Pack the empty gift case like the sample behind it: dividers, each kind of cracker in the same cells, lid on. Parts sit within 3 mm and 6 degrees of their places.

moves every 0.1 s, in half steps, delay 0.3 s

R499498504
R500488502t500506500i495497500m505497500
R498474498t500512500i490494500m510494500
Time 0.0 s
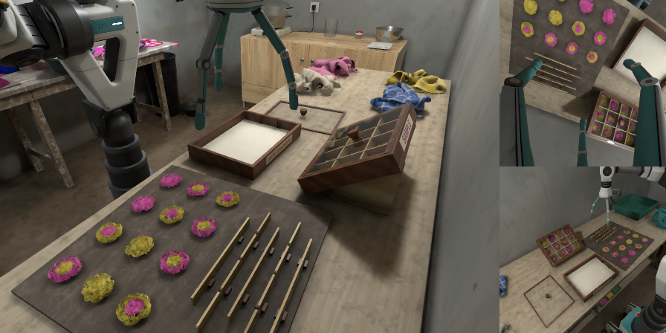C533 R497546373500600500557500582175t500404700i583548700m417548700e413488346

R499468492500492500500t500512500i490494500m510494500
R498474486500480500500t500511500i491495500m509495500
R497488479500468500500t500511500i490495500m510495500
R498500473500458500500t500511500i491495500m509495500
R498508471498454500500t500511500i491495500m509495500
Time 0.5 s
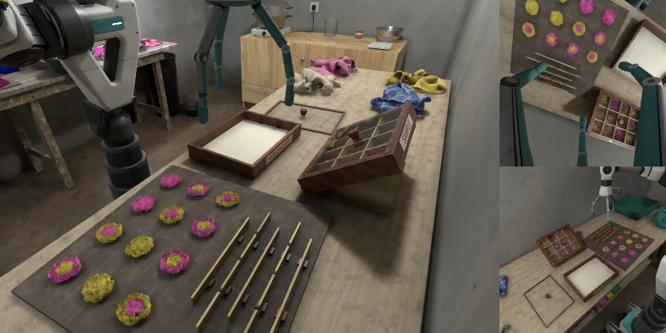C533 R497543372500600500555500584154t500417700i572542700m428542700e413487346

R499512469498450500500t500511500i491494500m509494500
R499514467500450500500t500511500i491494500m509494500
R497516465500450500500t500511500i490494500m510494500
R497518465500450500500t500511500i490495500m510495500
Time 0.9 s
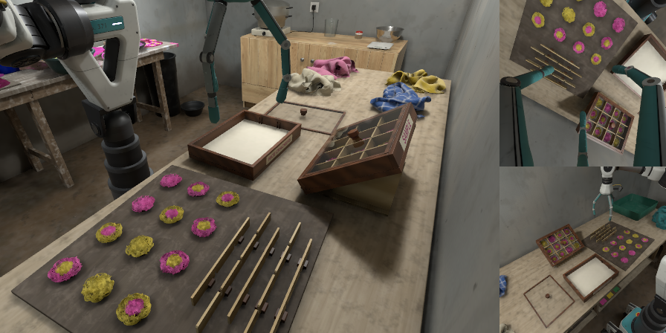C533 R497543367500600500535500594126t500432700i560535700m440535700e412489345

R495518465500450500500t500511500i490495500m510495500
R497518465498450500500t500512500i490494500m510494500
R497518465498450500500t500512500i490494500m510494500
R497516465500450500500t500512500i490494500m510494500
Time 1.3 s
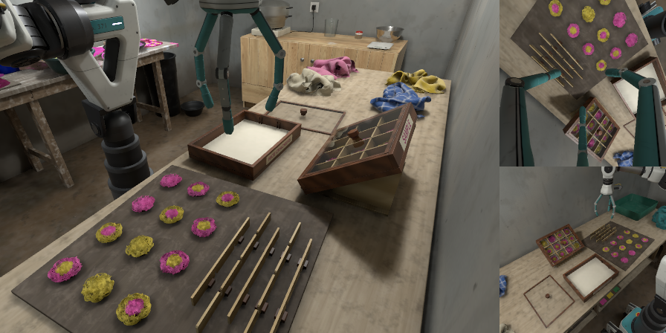C533 R497546362500600500510500599100t500445700i549528700m451528700e411491343

R497516465500450500500t500512500i489494500m511494500
R497516465500450500500t500512500i489494500m511494500
R497518465498450500500t500513500i489494500m511494500
R497518465498450500500t500513500i489494500m511493500
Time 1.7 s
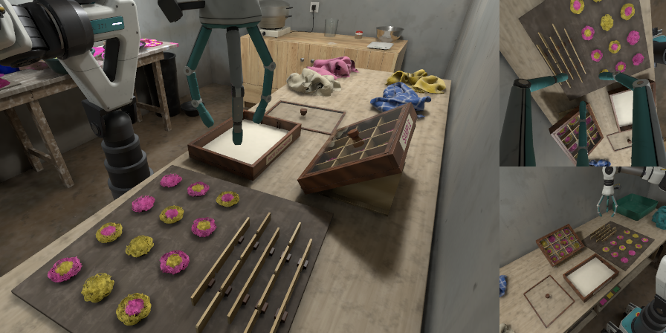C533 R496550355500600500479500598066t500463700i535520700m465520700e410495341

R497516465498450500500t500506500i489493500m511493500
R497518465500450500500t500506500i495497500m505497500
R497518465500450500500i495497500m505497500e495514493
R497520465500450500500t500507498i494496498m507496498e491512493
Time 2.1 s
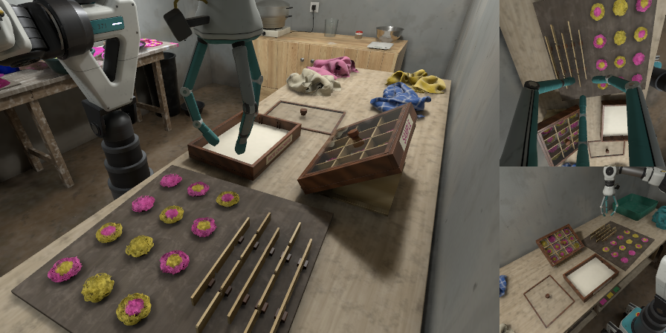C533 R496552349500600500455500589037t500478700i523513700m477513700e409497340

R497520467500450500500t500513496i484491494m517491494
R498524471500450500500t500499500i499500500m500501500
R500528474500450500500i505503502m494503502
R498538475498456498500
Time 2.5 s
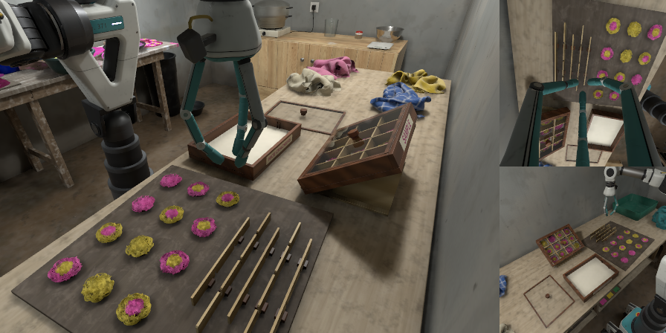C533 R495556342500600500430500571015t500486699i512507699m488507699e407500339

R497550477498466498500m497501501
R497566481500478500500
R498584488500490500500
R499598496
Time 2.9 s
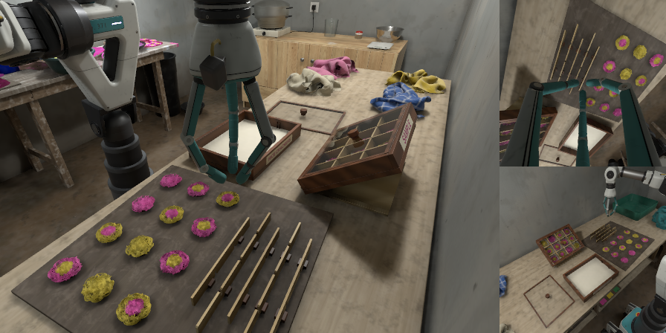C533 R495562337500600500413500550019t500484699i514508699m486508699e406503337

R500604502
R500604502
R499604504
R498594502
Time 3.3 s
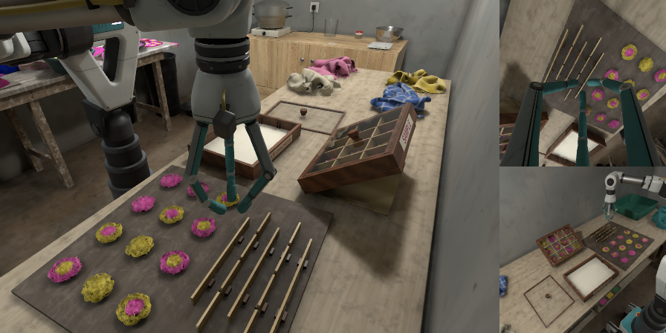C533 R495574335500600500410499544020t500484699i514508699m486508700e406508336

R497576504
R497550504
R499528504
hold
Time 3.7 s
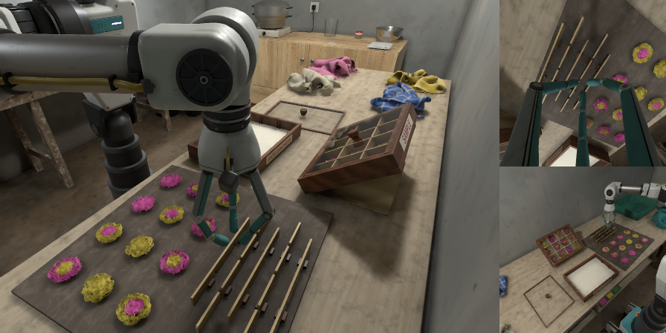C533 R495592335500600500410500544020t500484699i514508699m486508700e406517334

hold
hold
hold
hold
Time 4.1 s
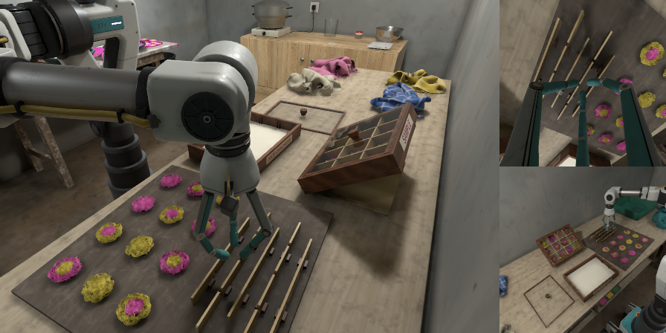C533 R495598335500600500410500544020t500484699i514508699m486508700e406519334

hold
hold
hold
hold
R499496504
R497494506
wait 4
R500510502
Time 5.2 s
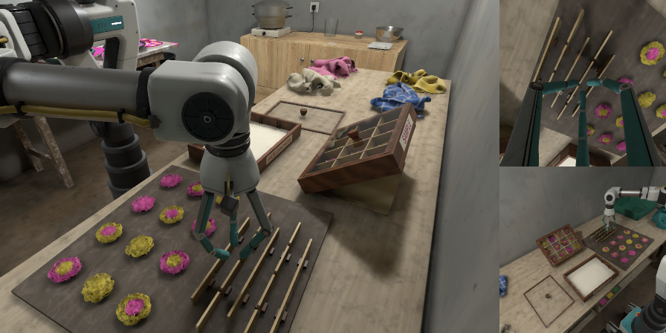C533 R495597335500600500410500544020t500484699i514508699m486508700e405519334

R500524502
R499538504
R499542504e502514500
R499538504e504514501
R499532504
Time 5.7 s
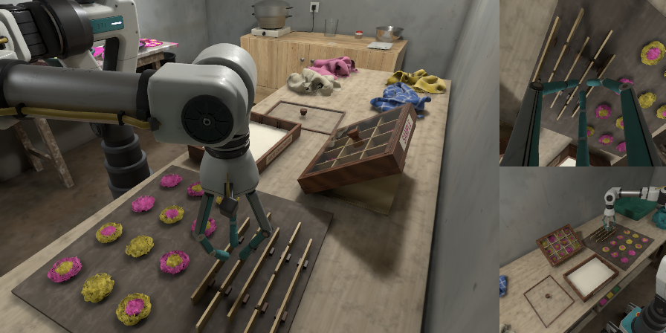C533 R495599335500600500410500544020t500484699i514508699m486508700e405520334

R500522502
hold
hold
hold
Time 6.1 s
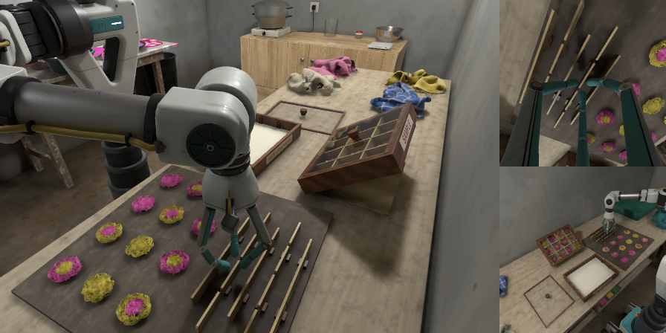C533 R495606335500600500410500544020t500484699i514508699m486508700e406522334

hold
Rt500504500i496498500m505498500
hold
Rt500505500i496498500m505497500
Rt500504500i496498500m504497500
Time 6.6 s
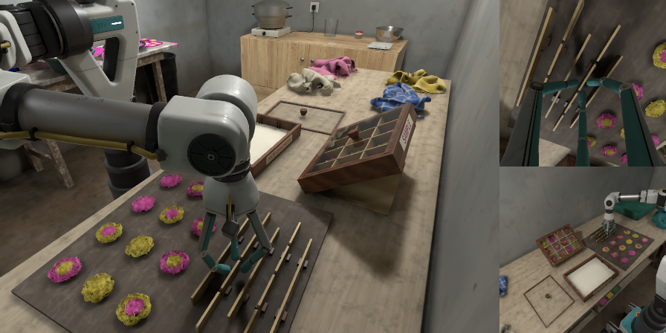C533 R495607335500600500410500544020t500484699i514508699m486508700e406523334

Rt500504500i496498500m504497500
Rt500505500i496497500m505497500
Rt500499500i496497500m500500499
Ri496497500
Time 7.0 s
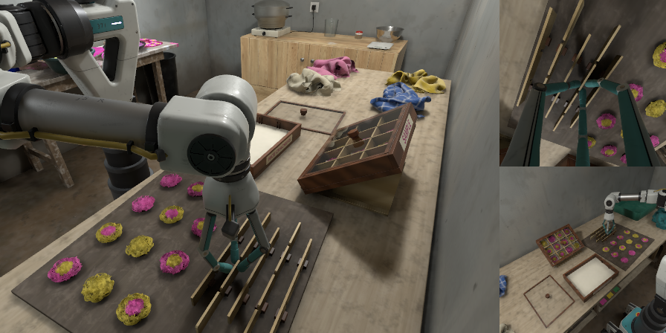C533 R495607335500600500410500544007t500490699i509505699m492505700e406523334

Rt500503499i499498499m503497499
Rt500511496i491494495m512493496
Rt500517494i484490491m520489492
Rt500520492i478487488m522486489
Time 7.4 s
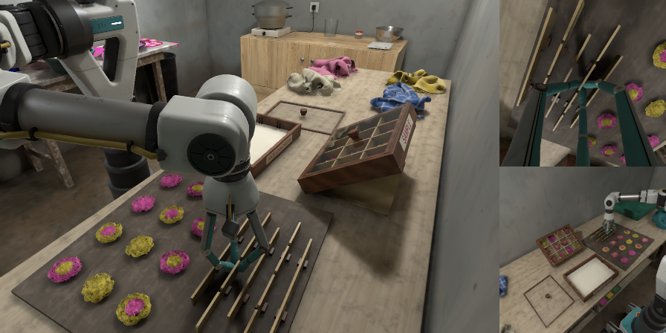C533 R495607335500600500410500544005t500488700i505504700m493504699e406523334

R499488504i479487489m522486489
R499472504
R501454518
R501440545
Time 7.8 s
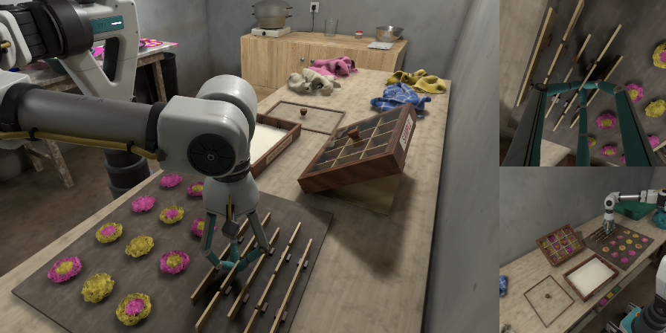C533 R495607335500600500410500544000t500492699i504503699m496503699e406523334

R504442580498502502500
R507454612
R510468633498504502500
R511476643498504502500
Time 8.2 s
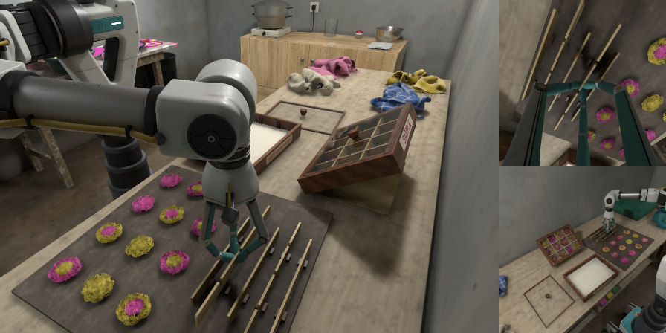C533 R495602337500600500410500544000t500492699i504503699m497503699e406520334

R510478647498504502500
R508478649500504502500e554482528
R508480649500504502500e558480533
R508480647500504502500
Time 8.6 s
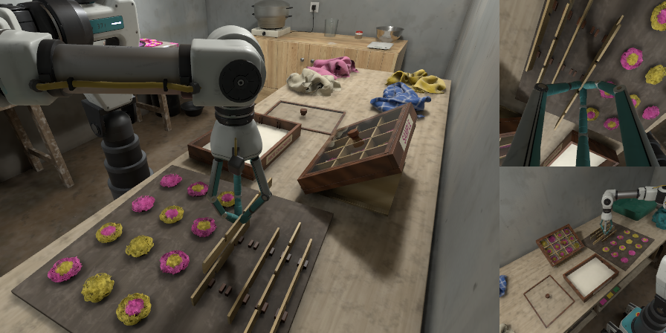C533 R497595359499600498411500546000t500492699i504503699m497503699e413516337

R510480647498504502500
R510480647498504502500
R510480649
R510480647500504502500
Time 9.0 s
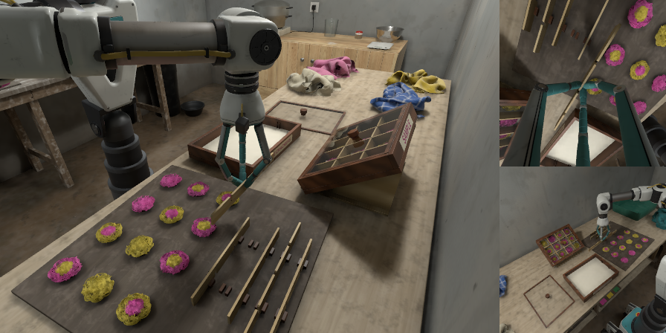C533 R498593380499600498412500548000t500492699i504503699m497503699e420513342

R508480647500504502500
R508480647500504500500
R510480647498504500500
R510480647498504500500
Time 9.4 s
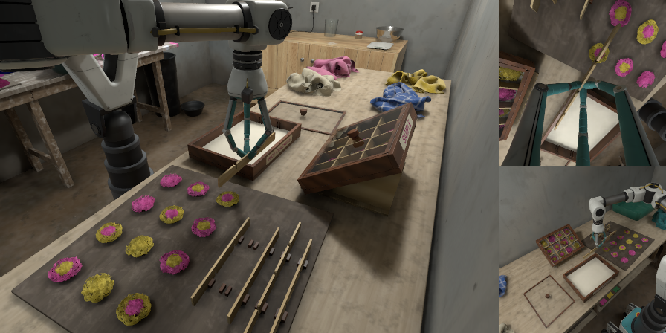C533 R500589406497600496413500550000t500492699i504503699m497503699e436510354

R509488641498504502500e569486593
R508502631500504502500
R507518602
R503534563500502500500
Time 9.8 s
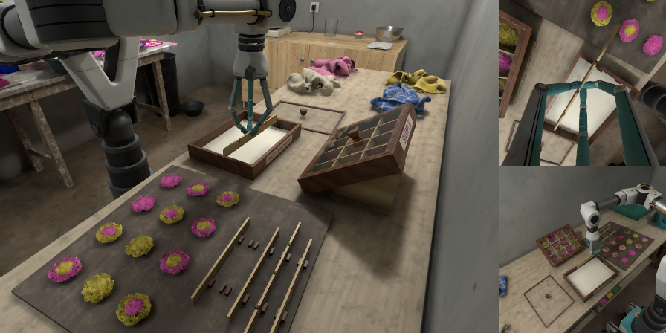C533 R502586430497600495414500552000t500492699i504503699m497503699e448507368

R499534530
R498524510
hold
hold
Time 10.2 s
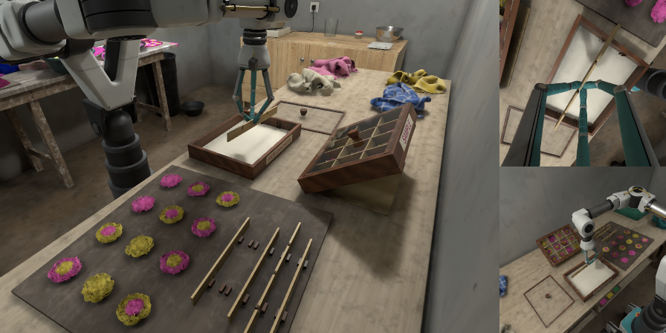C533 R503589445496600495415499553000t500492699i504503699m497503699e454508377

hold
hold
hold
hold
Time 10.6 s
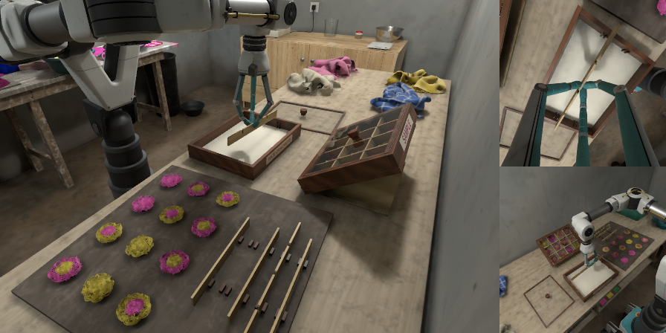C533 R503592446496600495415500553000t500492699i504503699m497503699e455509377

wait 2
R503502505
R507506505498502498500
R509510505
R510512503
R506516503
R504520503500500498500
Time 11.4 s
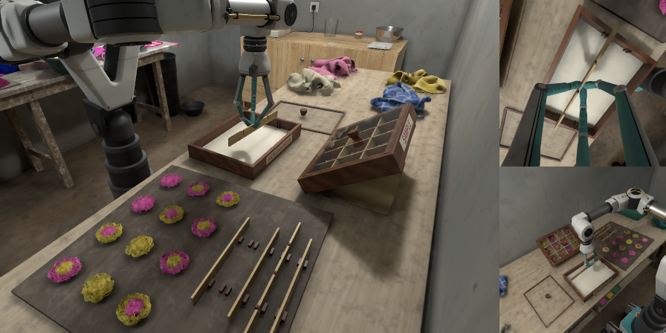C533 R504593446497600495416500554000t500492699i504503699m497503699e455510378

R501520504
R501516504502500498500
R500514502507500497500
R498514502509500493500
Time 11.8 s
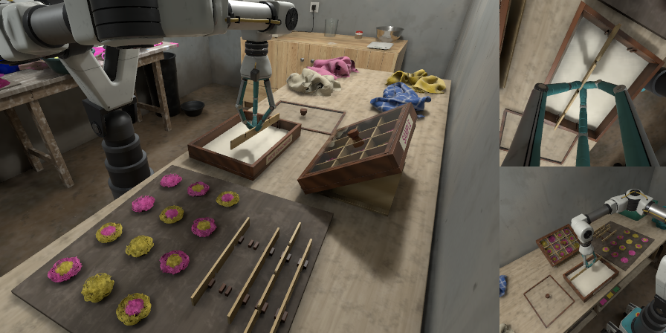C533 R505596446498600495416501554000t500492699i504503699m497503699e455511378

R498512500509500493500
R496512499
R498518500
R498524502
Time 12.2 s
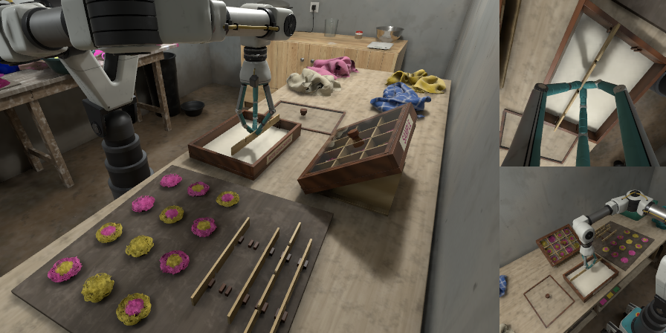C533 R505598446500600498416501554000t500492699i505503699m497503699e455513376

R500528502
R500528502
R500522502
R500516502
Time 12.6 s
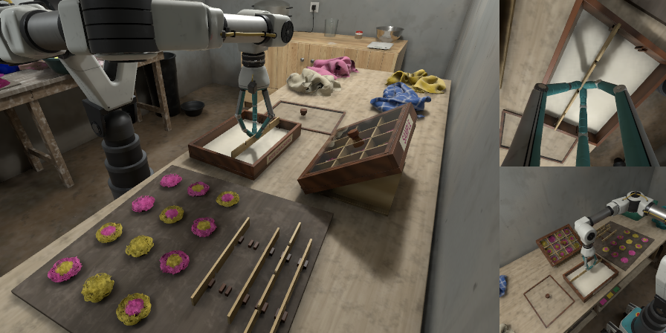C533 R505602446501600500416501554000t500492699i504503699m497503699e454516374

hold
hold
hold
hold
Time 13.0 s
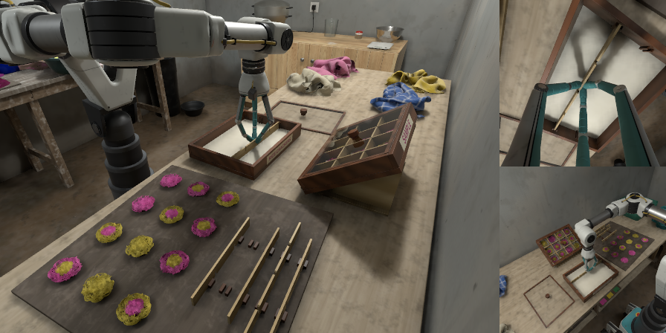C533 R505605446501600500416501554000t500492699i504503699m497503699e454517374

hold
hold
R500500502
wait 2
Rt500509497i489493495m511493495
Rt500499500i500500501m500500501
Ri501500500m499500500
Rt500499500i501500500m499500500
Rt500499500i501500499m499500499
Rt500498499i502501499m498501499
Rt500493500i508503500m491504500
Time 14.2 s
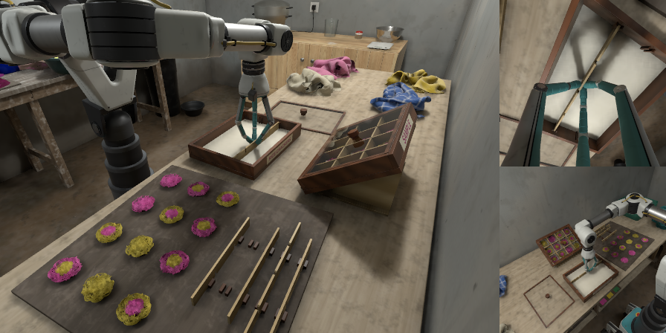C533 R505606446501600500416501554004t500490699i506505700m495505700e454518374

Rt500494500i509504500m489504500
Rt500497501i505502501m494502501
Rm499500500
R499490504
R499474504
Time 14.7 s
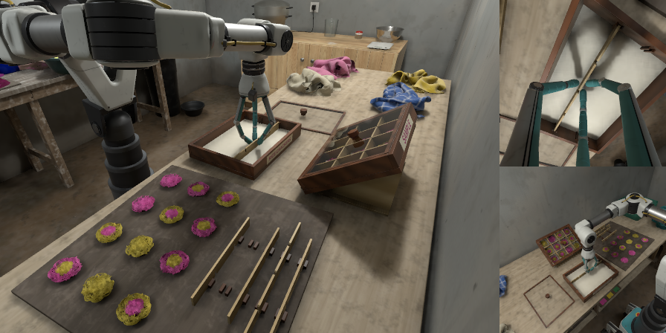C533 R505606446501600500416501554021t500483699i514508699m485509699e454518374

R499456492
R501440470
R502440436500498500500
R503456401
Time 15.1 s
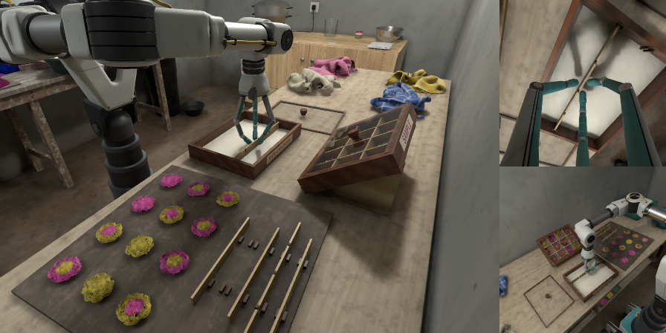C533 R505605446501600500416501554020t500484700i514508700m486508699e454517374

R504474377500496500500
R506486365500496502500
R505488361500496502500
R505490361500496502500
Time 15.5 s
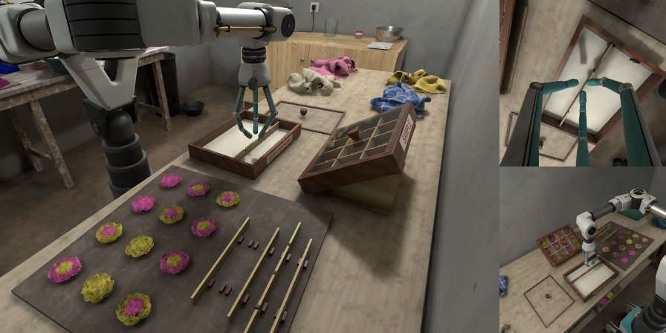C533 R506596435501600500415501553020t500484700i514508700m486508699e447513365

R505490361500496500500
R505492359498496500500
R505492359498496500500
R505490359498496500500e446500457
